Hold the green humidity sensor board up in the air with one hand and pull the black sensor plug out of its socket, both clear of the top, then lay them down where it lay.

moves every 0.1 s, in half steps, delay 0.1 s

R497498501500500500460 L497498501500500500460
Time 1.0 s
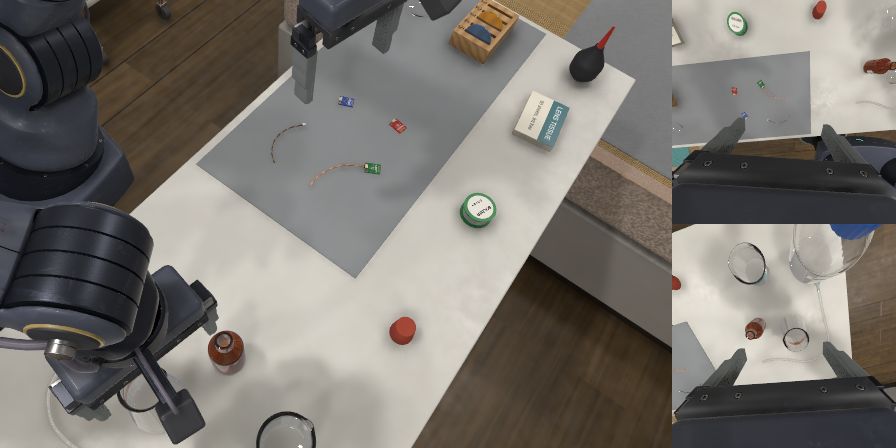C562 R470641282500600500428500431110e392573287 L513620361500600500427500431110e443562397

R502498511499494496460 L507518504500492500460
R512496527500484487460 L521550512500480500460
R522494541498476480500 L534578518500470500500
R525494549499472478460 L540590520501466498460
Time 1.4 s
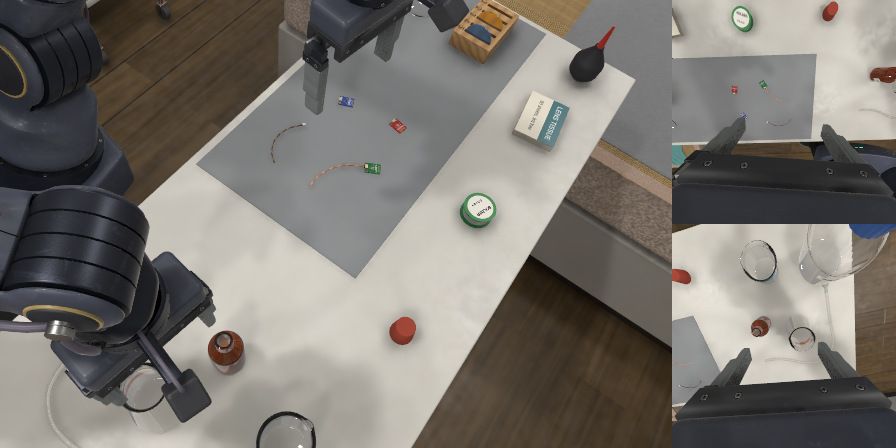C562 R473640286507600500435505424082e391572288 L518629363499600500437500423094e447562395

R526494553500470477460 L543596521501462498460
R528494554498468476460 L544598519501460498460
R529494552498470476463 L540592518498462499470
R526494553500470477500 L536586519498462499500
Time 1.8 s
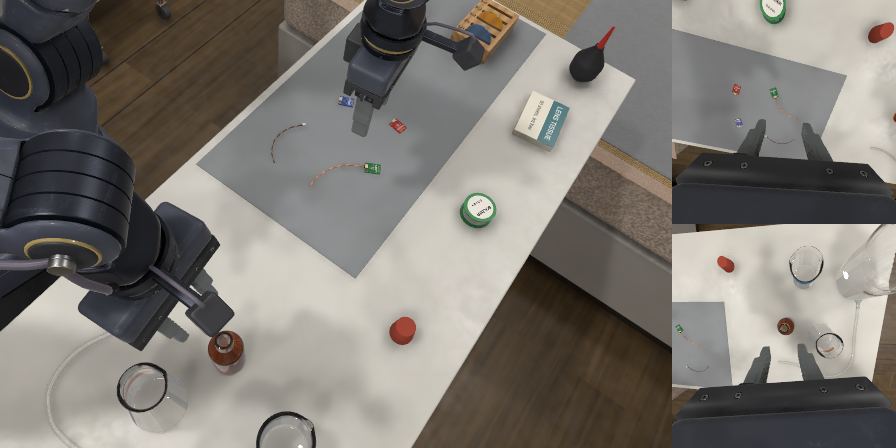C562 R479639298524597502455513412024e388570290 L527650367499600500460500408037e457566390

R525494551500470477500 L530586517501464498500
R525494551500470477500 L525590513501468498500
R529492552500470477500 L516584508501474498500
R527494551500470477500 L505570504501478498500
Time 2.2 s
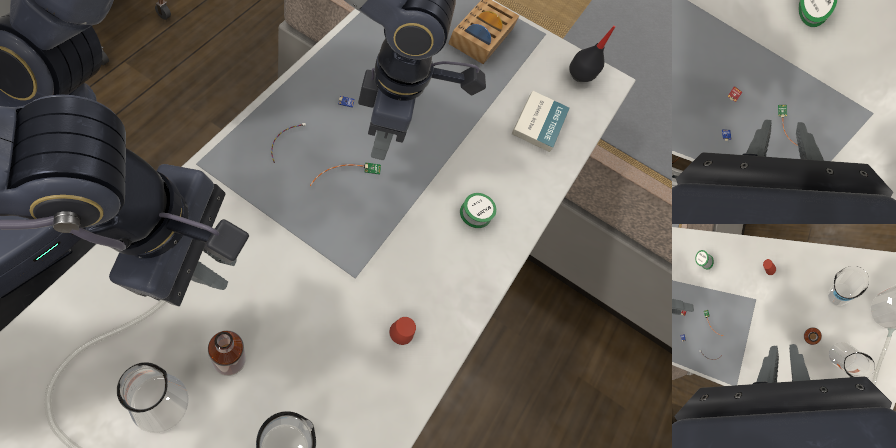C562 R485638309538592508478518404016e387569290 L533669370500600500483500401036e467571386

R526494553498468474500 L499546502501484498500
R525494551500470477500 L497516501
R526492553500470477500
R527494551500470477500
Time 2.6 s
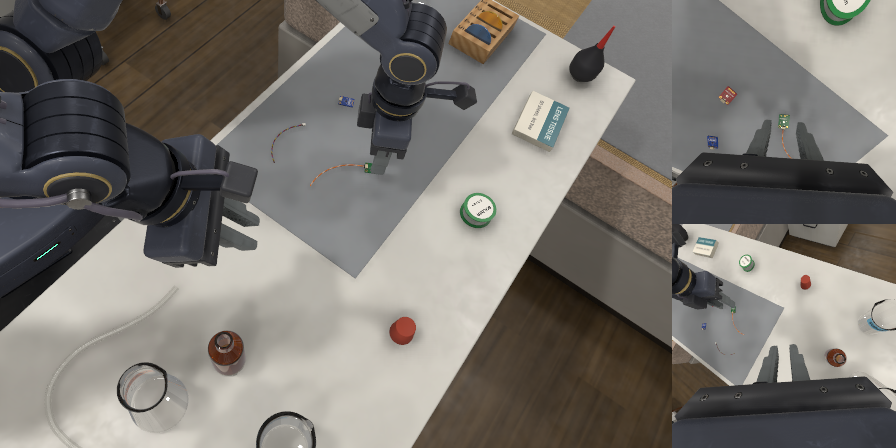C562 R492637320551584518503519402016e388570289 L533675370500600500490500400036e469573385

R528494554498468476500
R529494552498470476500
R527494551500470475500 L498498499
R525494551500470477500
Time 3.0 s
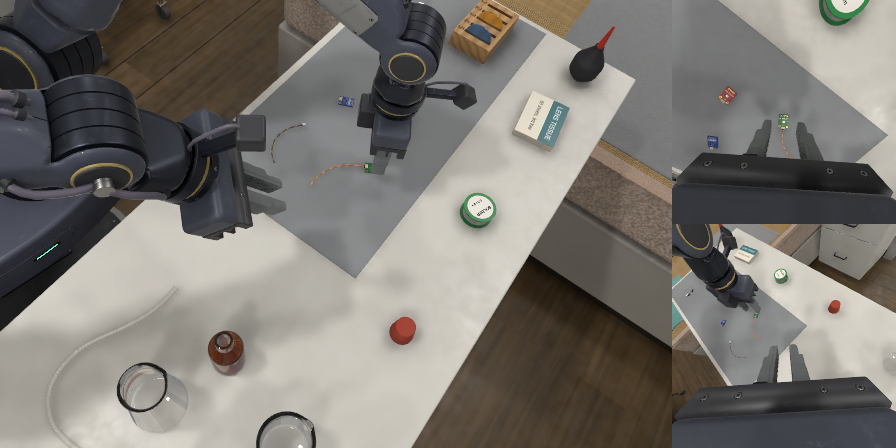C562 R498637331559575529528515405016e392573287 L533675370500600500490500400036e469573385

R527494551500470477500
R528494554500470477500
R527494551500470477500
R526492553500468475500
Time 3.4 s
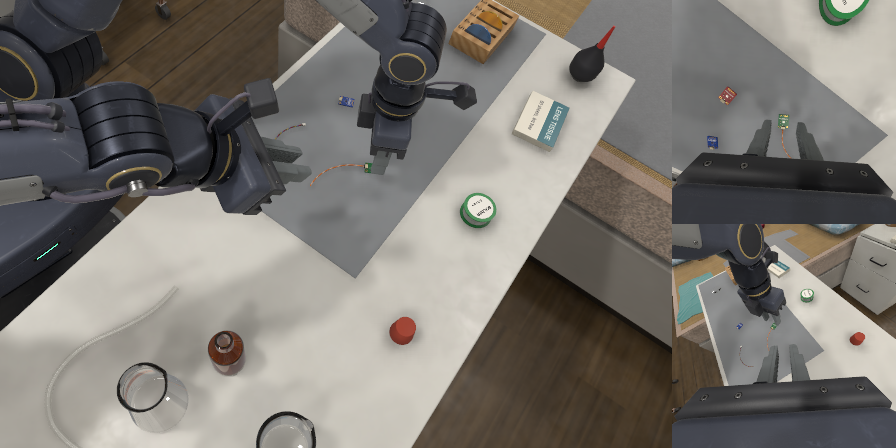C562 R504636342563565542550508414016e399579284 L533675370500600500490500401036e469573385

R522494546499474478500
R517496536500480483500
R511496523499486489500
R503496510
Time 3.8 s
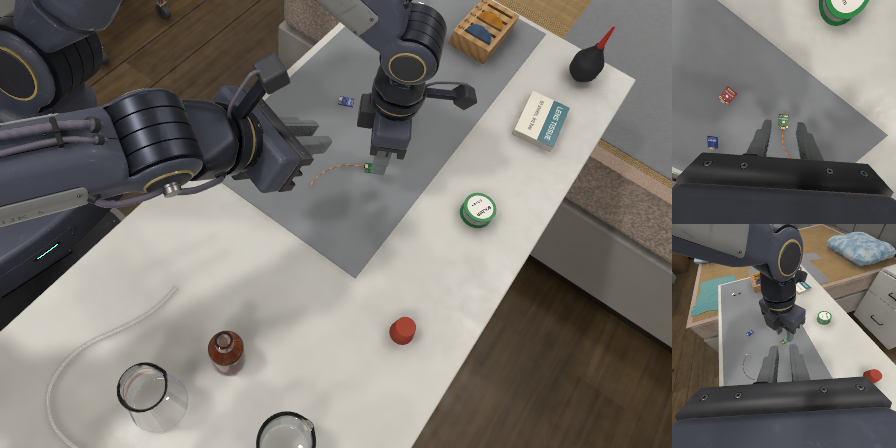C562 R509635350563558552564500423016e405586281 L533675370500600500490500401036e469573385

R497496503501498498500
hold
hold
R498500499
hold
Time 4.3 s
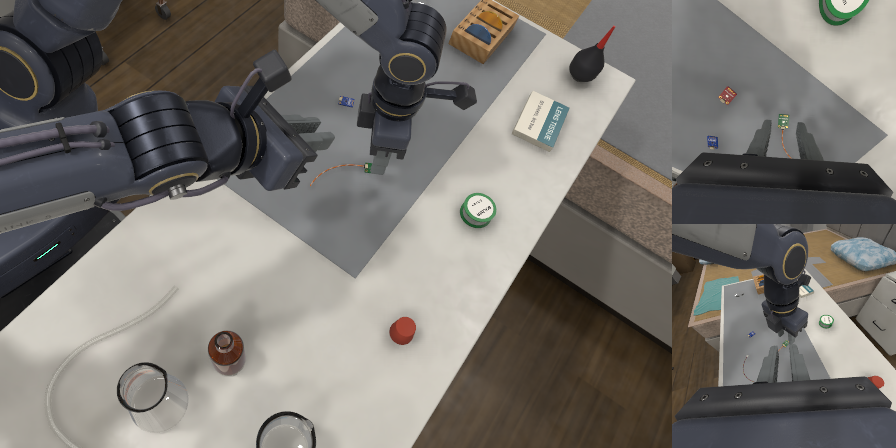C562 R509635350563557553564500423016e405586281 L533675370500600500490500401036e469573385

R498498499 L496496499
hold
hold
L497498501
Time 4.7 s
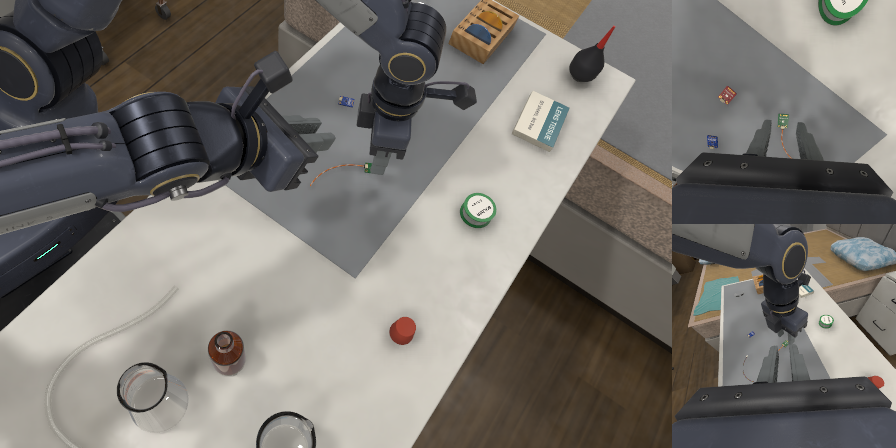C562 R509635350563557553564500423016e405586281 L533675370500600500490500401036e469572385

hold
L497500501
L497512501
L497524501
L497530501497498501500
L500528500
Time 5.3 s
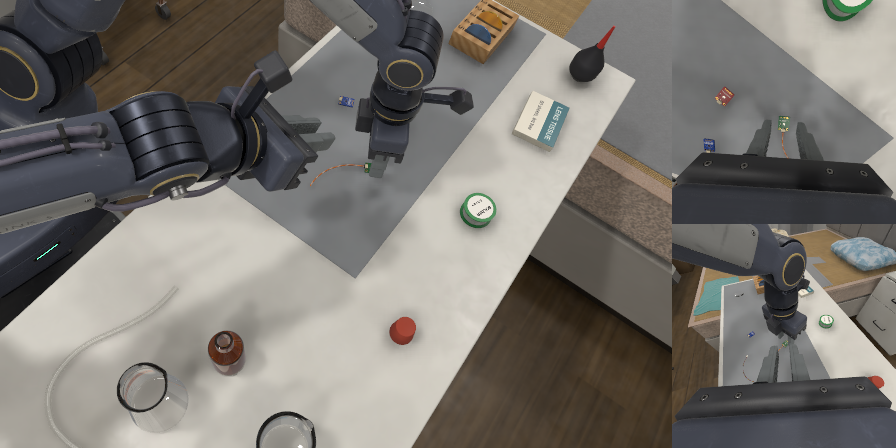C562 R509635350563557553564500423016e405586281 L533679370500600500491500400036e471574385

L498520499
L497512501
hold
hold
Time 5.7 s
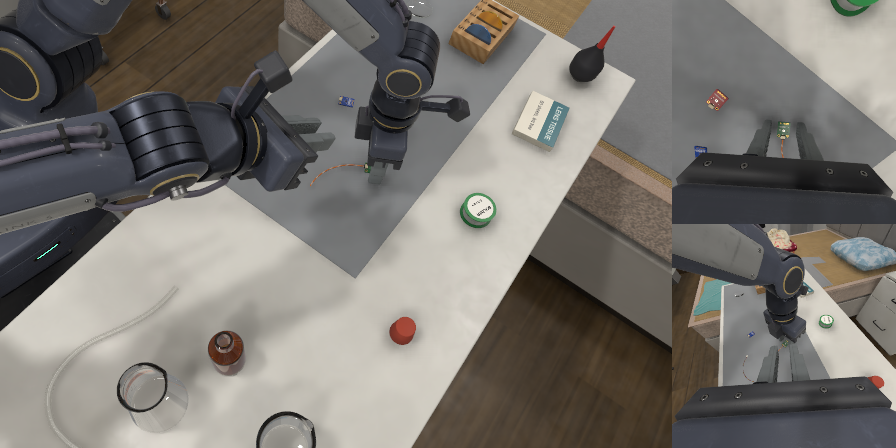C562 R509635350563557553564500423016e405586281 L533682370500600499491499400035e473575384

L497502501500500500465
hold
hold
hold
hold
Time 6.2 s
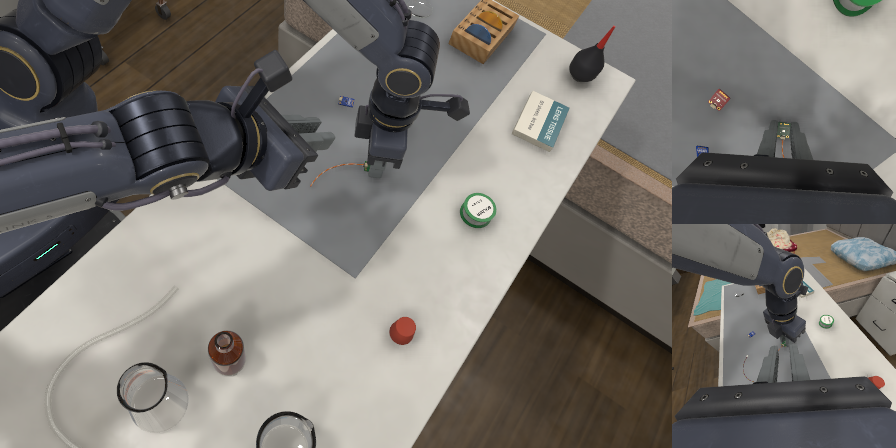C562 R509635350563557553564500423016e405586281 L533682371500600500491500400017e473575385

hold
hold
L497492497
L497476497
R502500505 L496462499499496504500
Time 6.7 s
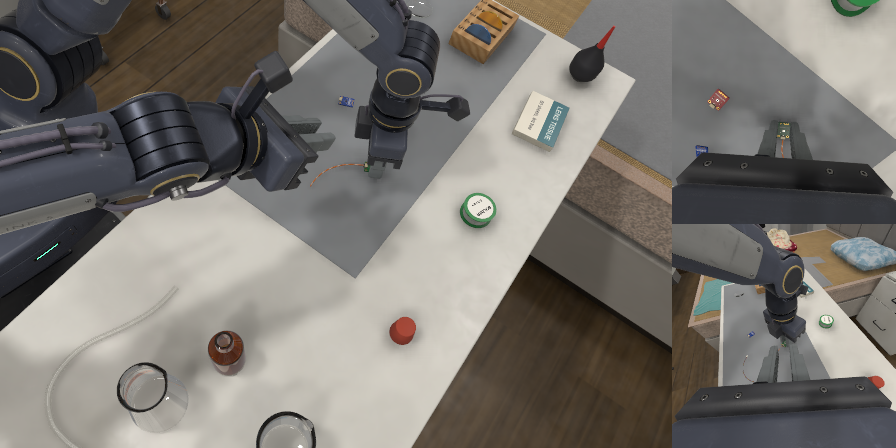C562 R509635350563557553564500423016e405586281 L533681370500600499491499400017e472575385

R508502513 L496460501498486512500
R518508521 L497466501496478518500
R527510526 L497470501493474521500
R533512528 L497470501493472521500
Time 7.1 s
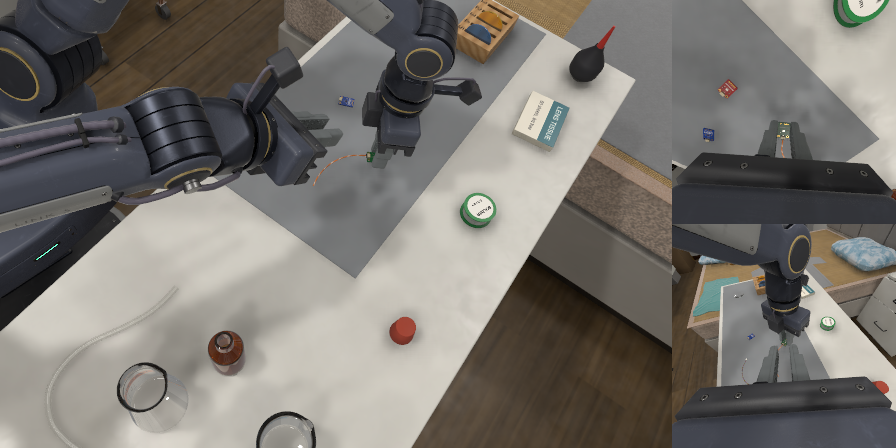C562 R513637354563557553564500423016e409589285 L533673370489599495505496400017e473575385

R533510528 L498468499495472521500
R531510527 L496468499495472521500
R530510529 L496470501492472523500
R530510529 L496470501492472523500
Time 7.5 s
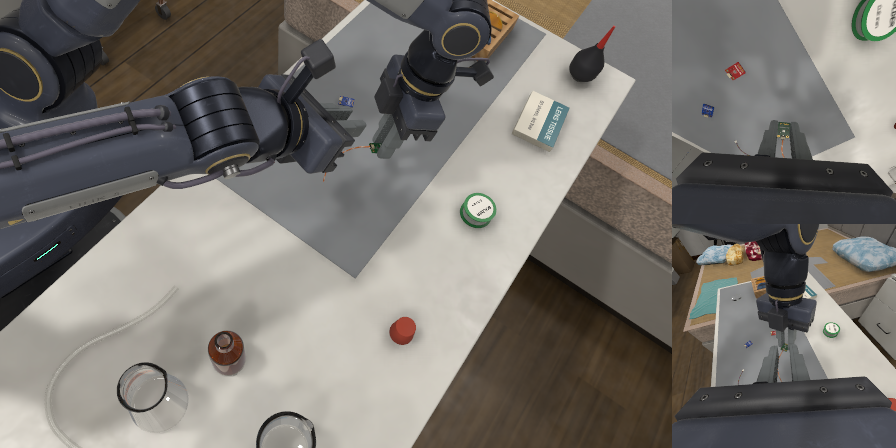C562 R520639360563557553564500423016e415595292 L533667370475596487526494404017e476578385

R531510527 L497470501492472523500
R529510527 L498470499495472521500
R528514524 L496470499495472521500
R521516520 L496468501492472523500
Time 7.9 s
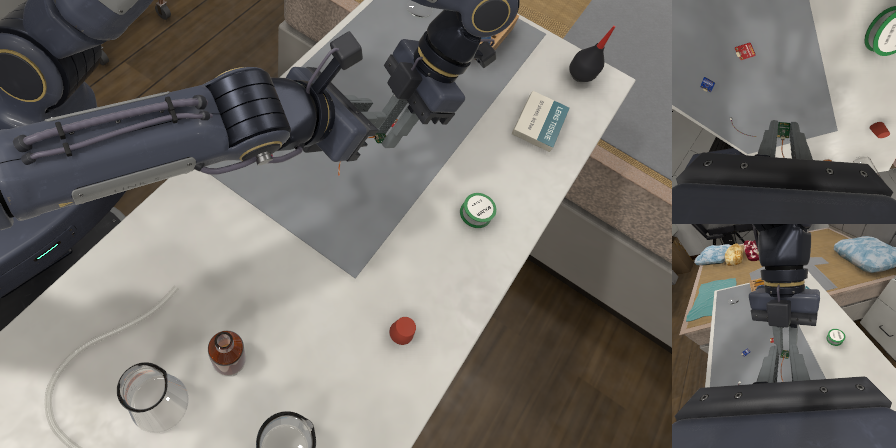C562 R527642366563557553564500423016e421601299 L533661370464590477546496412017e480582385

R511514512 L496468501492472523500
R506514508 L497472501494474519500
R504516506 L498478499495480515500
R501516503 L498484499497488509500
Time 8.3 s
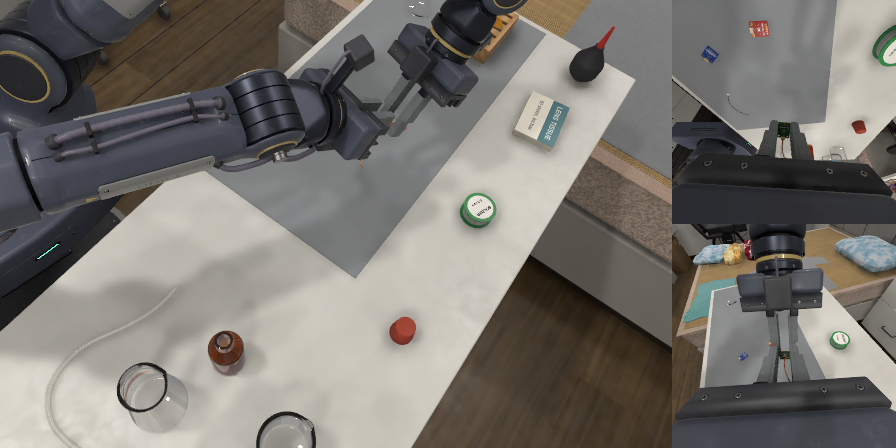C562 R530646368563557553564500423016e423605302 L533655370457583465562499422017e482585387

R499510502 L496492499499494504500
R498504499
R497500501 L496498501500500500500
hold
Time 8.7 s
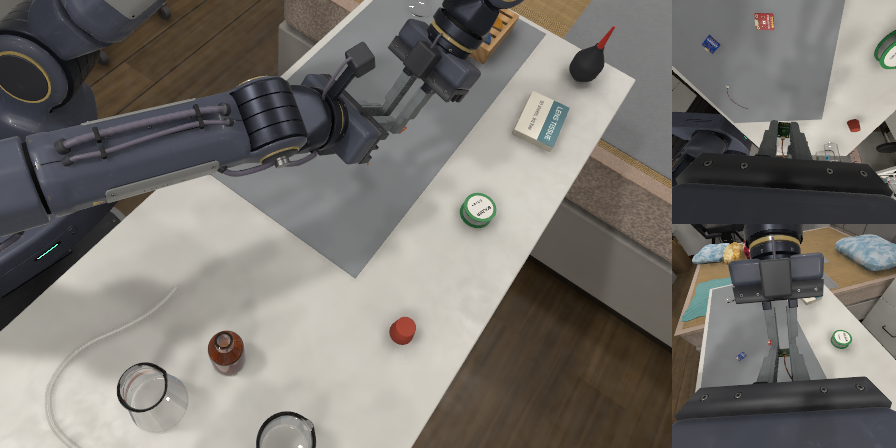C562 R530648368563557553564500423016e423606302 L533655370456582464564500423017e483585387

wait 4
R494496500
hold
hold
hold
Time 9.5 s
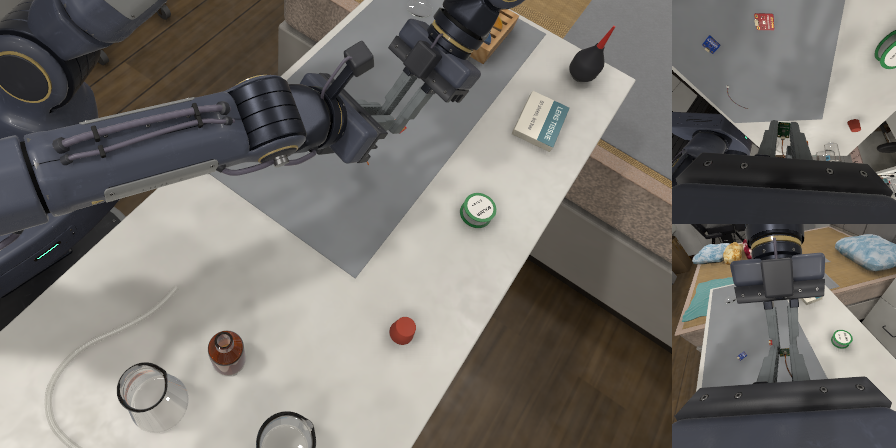C562 R530648368563557553564500423016e423605302 L533655370456582464564500423017e483585387

R497502501
R499506502
R501510503499502502500
R501510504
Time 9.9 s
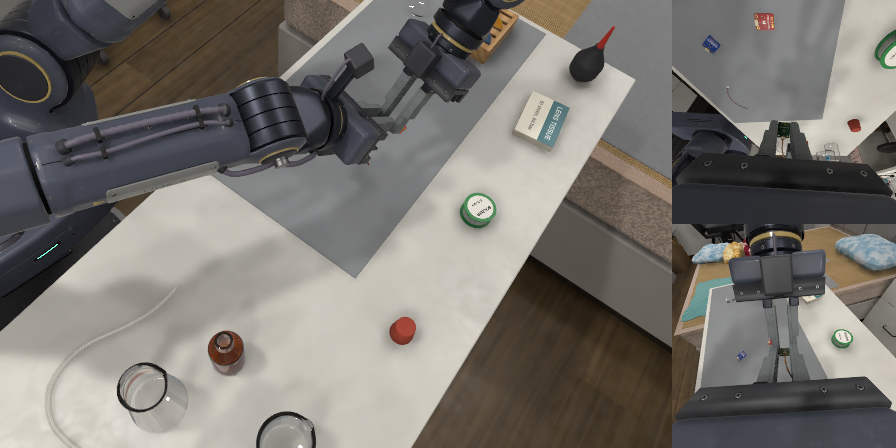C562 R530649368563558552564500423016e423606303 L533655370456582464564500423017e483585387

R499508504
hold
R498498499
hold
hold
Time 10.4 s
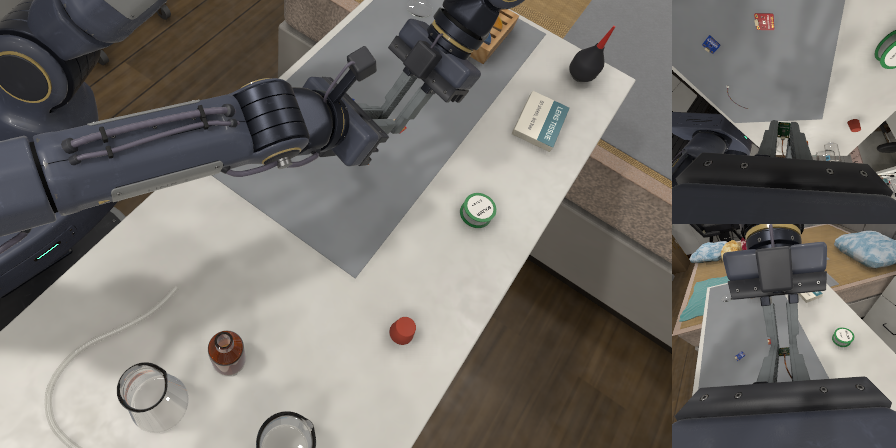C562 R531650369563558552563500423016e424607303 L533655370456582464564500423017e483585387

R499498502
R501498503
hold
L496498499
hold
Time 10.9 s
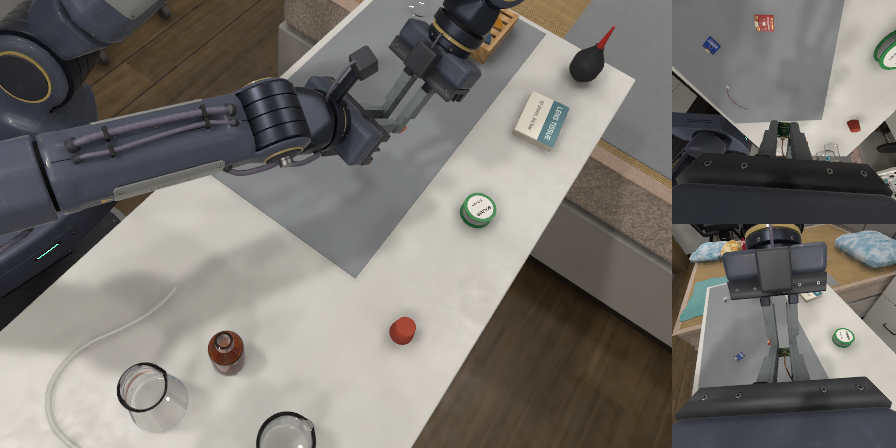C562 R531650369563558552564500423016e424607304 L533655370456582464564500423017e483585387

R498500499
hold
hold
R497498501500500500484
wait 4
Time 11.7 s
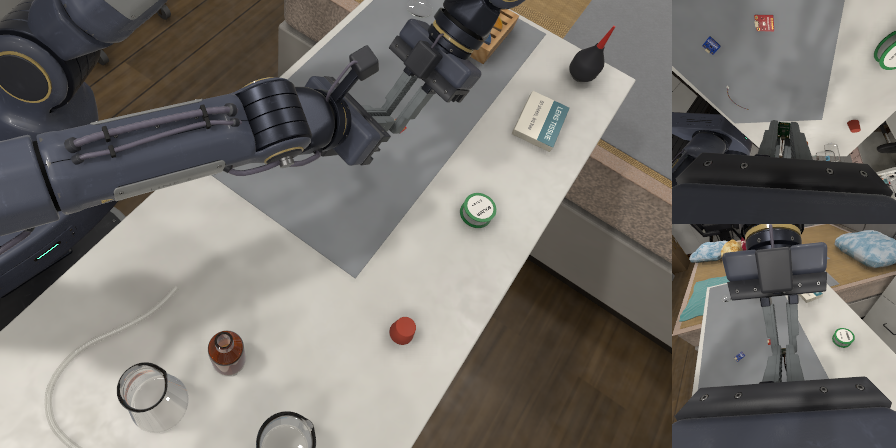C562 R531650369563558552564500423005e424607304 L533655370456582464564500423017e483585387

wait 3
R496498499
R494496498
R492494497
R491492495
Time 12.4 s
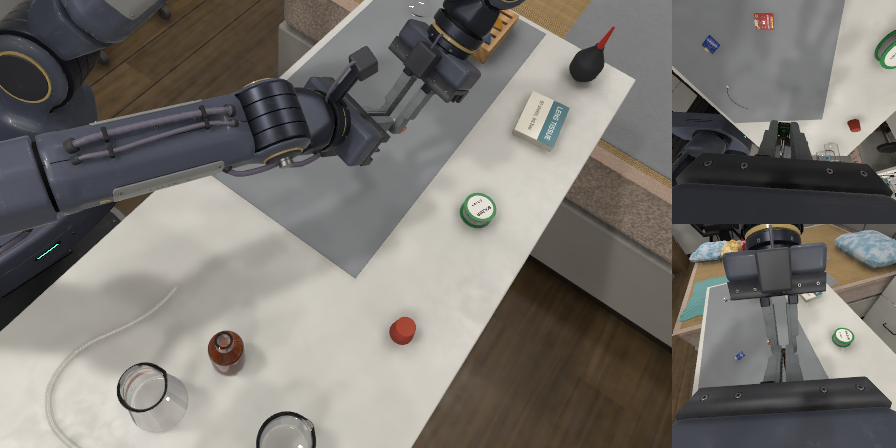C562 R531650369563558552563500423005e424607304 L533654370456582464564500423017e483585387

R489492494
R489490494
R487490494
R487486489
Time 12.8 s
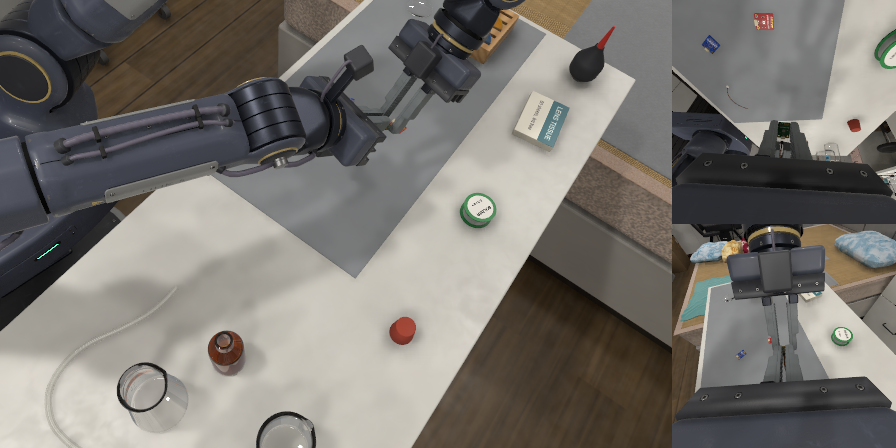C562 R529648368563558552564500423005e423605302 L533655370456582464564500423017e483585387

R485486488
R485488488
hold
hold
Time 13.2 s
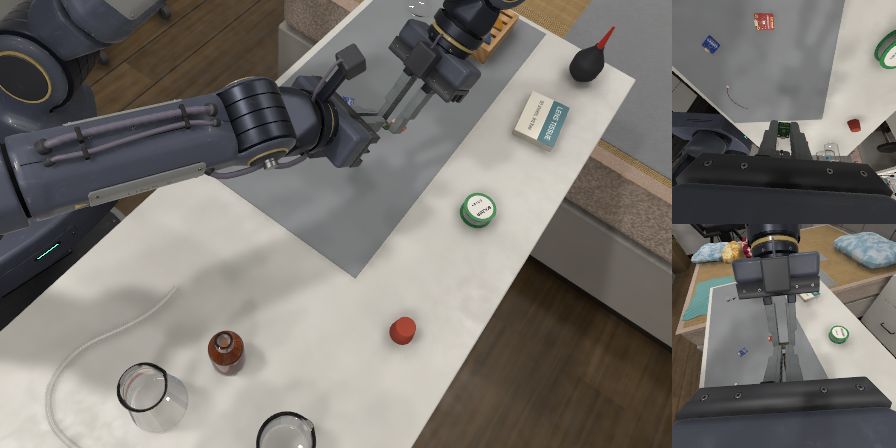C562 R527646365563558552564500423005e421602299 L533655370456582464564500423017e483585387

hold
hold
R494512504500504500500 L497506501502508494500
R494526506500510500500 L498516499505518487500
R492538510500516500500 L498524499506526481500
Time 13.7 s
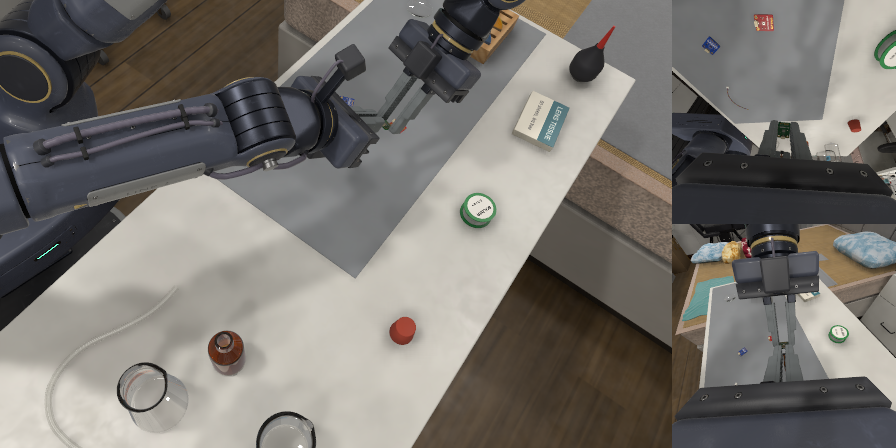C562 R527649366563558551562501422005e421601300 L533656370457583466561500421017e482585387

R490542509499518502500 L496528499506528477500
R490546509497520501500 L497530501507530475500
R490546509497520501500 L497530501508530475500
R490546509499518502500 L498530499508530475500
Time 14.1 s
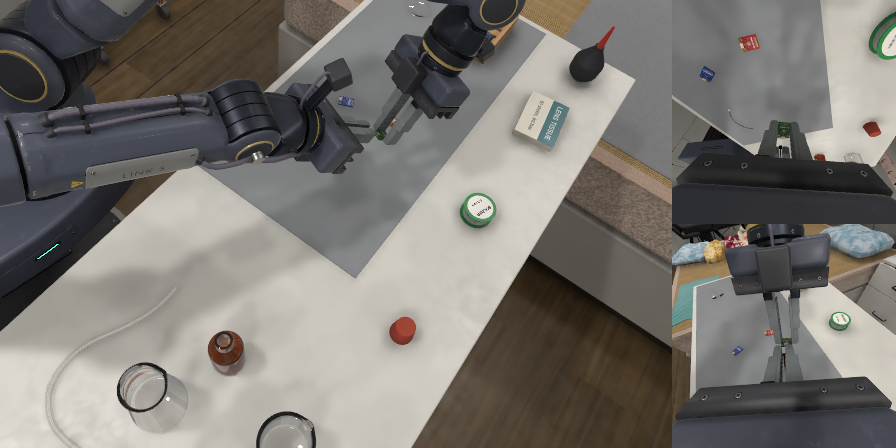C562 R526658368569559541551501414005e419597310 L533662370465591478543495410017e479581385

R492546510499518502500 L498528499506530477500
R492548510497520501500 L498528499506530477500
R492546512497520501500 L498530499508530475500
R490544509499520502500 L498530499508530475500
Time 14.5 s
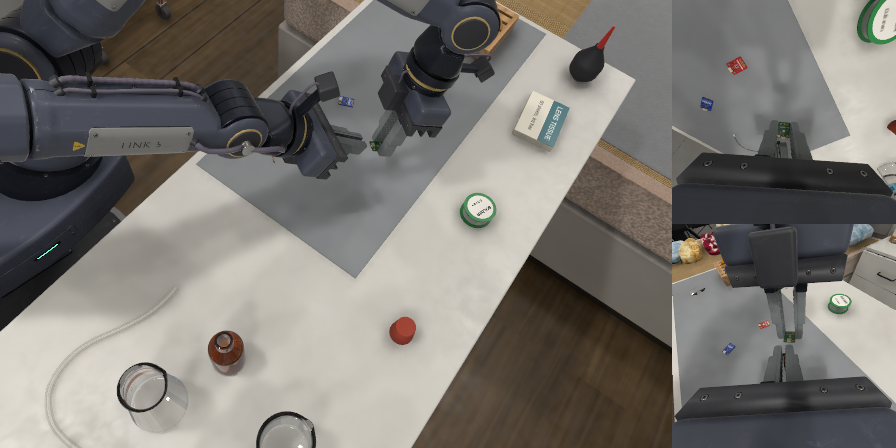C562 R525668370573561531539501408005e417597324 L533669370478597489521494402017e475577384

R491544508500518500500 L498530499507530475500
R494532504498512499500 L498528499506528477500
R495522502 L498528499508528477500
R498514499 L498528499506520483500
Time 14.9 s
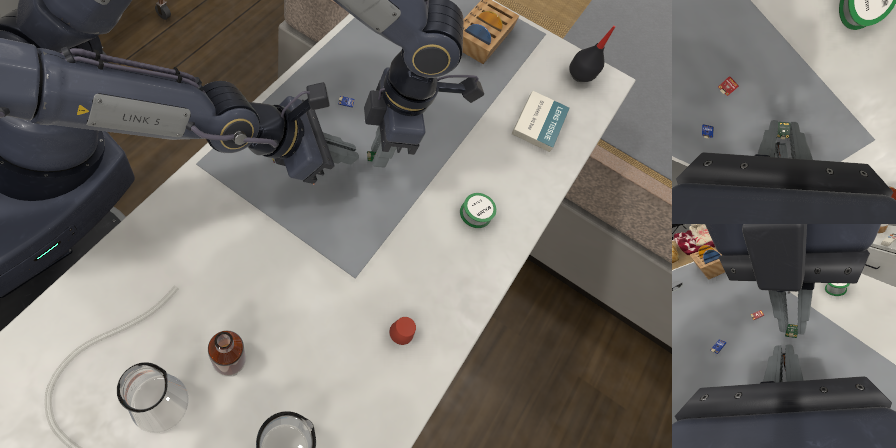C562 R523677372576561523529500404005e416600336 L533676370493600498499498400017e472574384

R497516501 L498528499503512491500
R497512501 L497524501501506496500
R497508501 L497516501
hold
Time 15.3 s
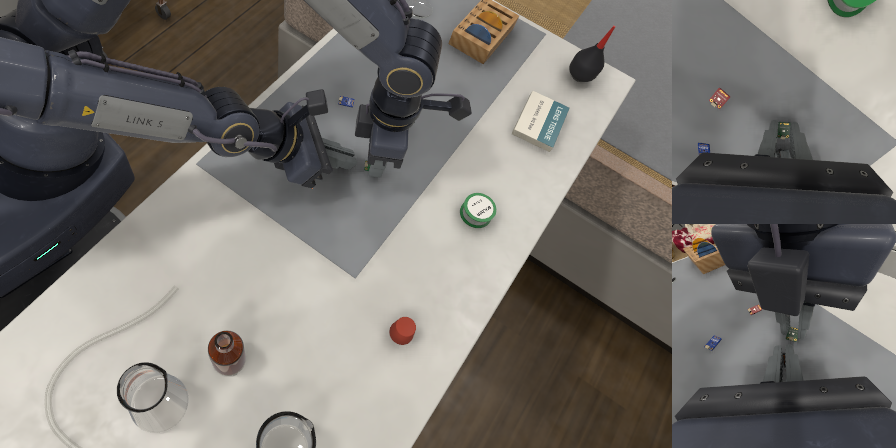C562 R523680372576561523529500404005e416602337 L533682370500600500490500401017e473575384

hold
hold
hold
R498498499500500500530 L498500499500500500529
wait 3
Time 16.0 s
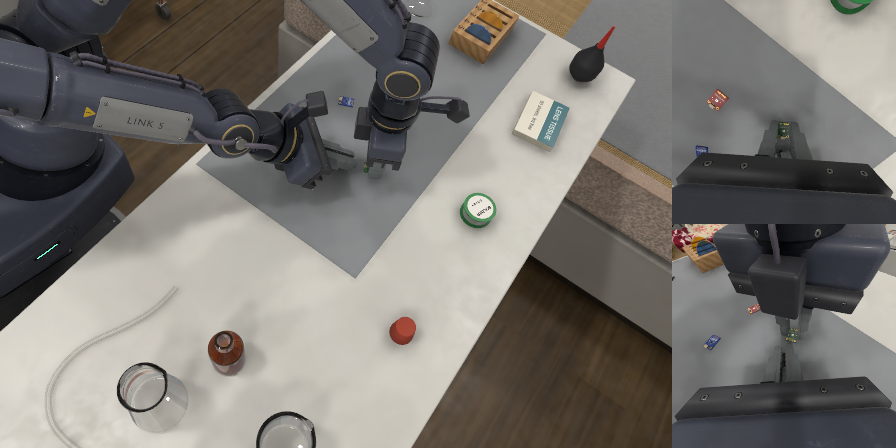C562 R523680372576561523529500404005e416602337 L533682370500600500490500401017e473575384

hold
hold
hold
hold
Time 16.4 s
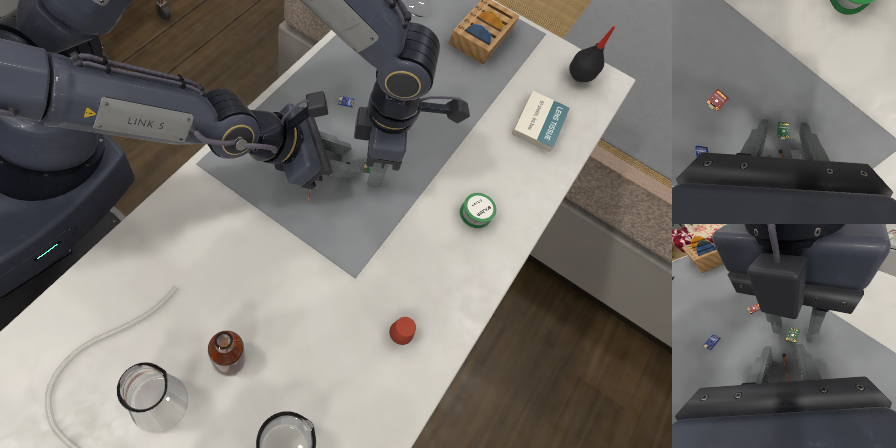C562 R524680372575561523529500404035e416602337 L533682370500600500490500401046e473575384

R496484499 L496486501
R493460496 L495464502
R484436486 L490438509
R470424471 L482422521
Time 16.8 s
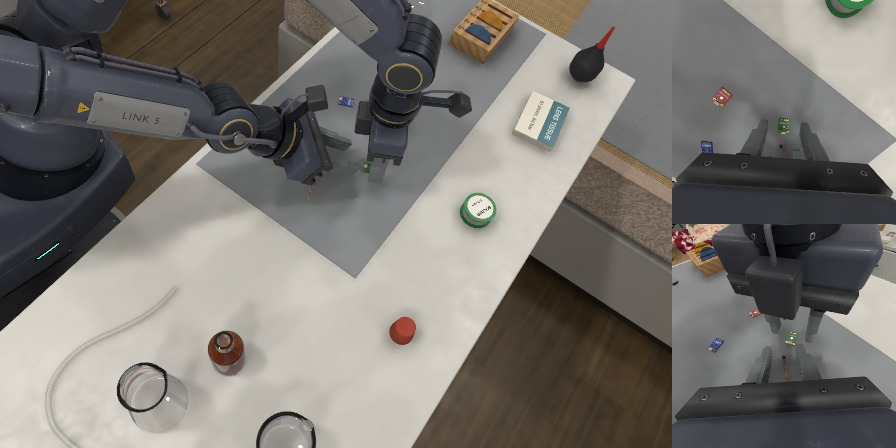C562 R522673370576561523529500404035e414596334 L532676371500600500490500401046e469572385

R462420457 L476414532
R457418452 L473412535
R461428455 L474420531
R467442466 L479438524
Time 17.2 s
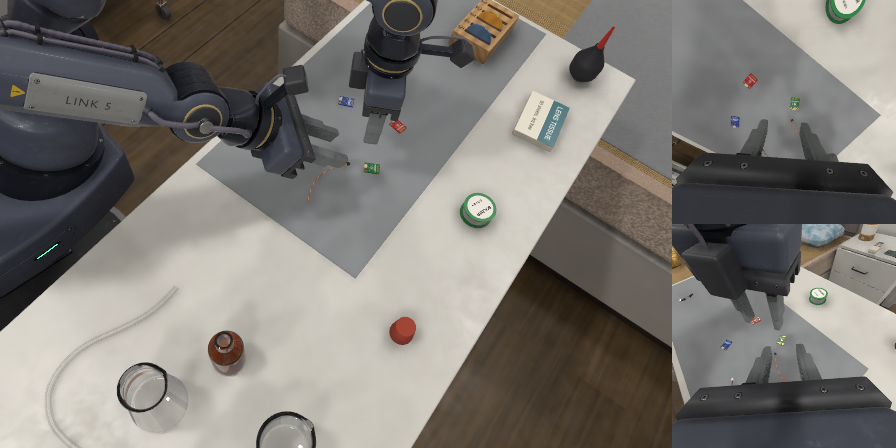C562 R514657361576561523529500404035e406582325 L528658377500600500490500401046e458566391

R479464480 L486462516
R491484490 L494484506
R497496497
L498498499
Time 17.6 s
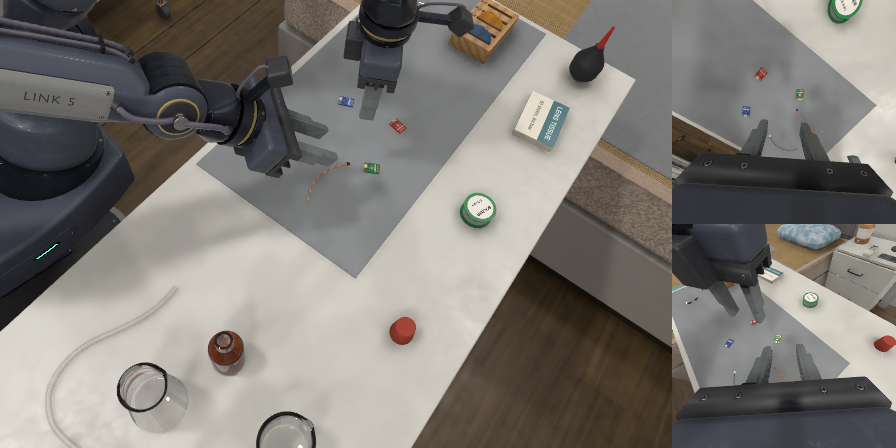C562 R512653358575561523529500404035e403579322 L526654379500600500490500401046e455565392

hold
hold
hold
hold
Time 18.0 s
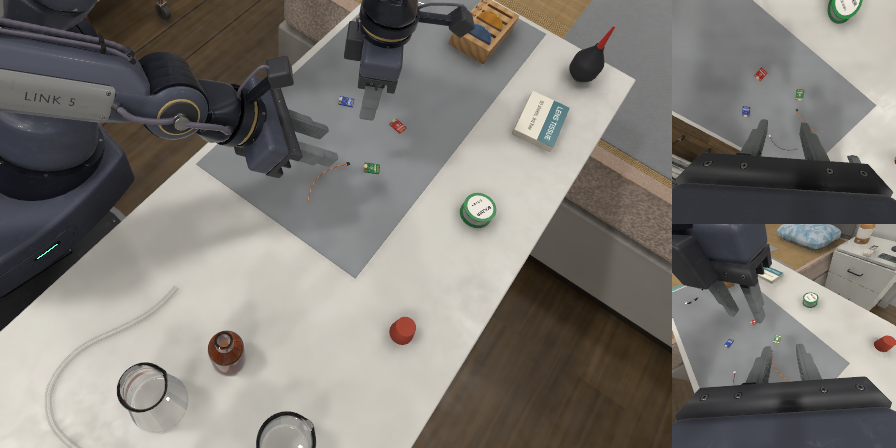C562 R512653358575561523529500404035e403579322 L526654379500600500490500401046e455565392

hold
hold
hold
hold
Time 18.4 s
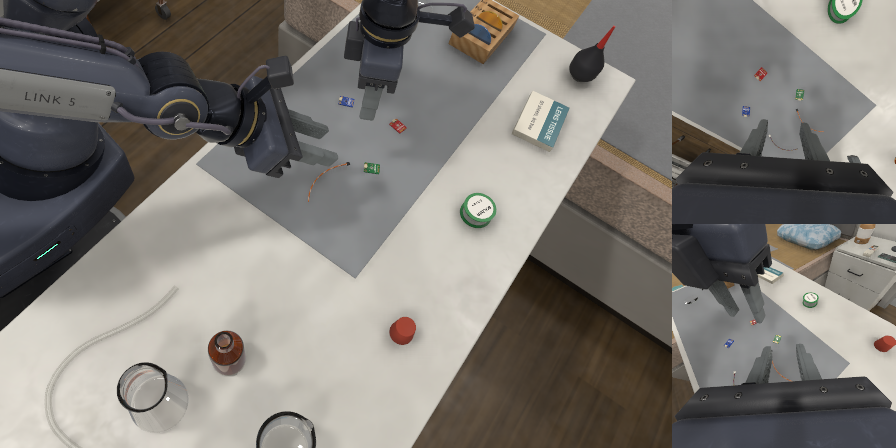C562 R512653358575561523529500404035e403579322 L526654379500600500490500401046e455565392

done
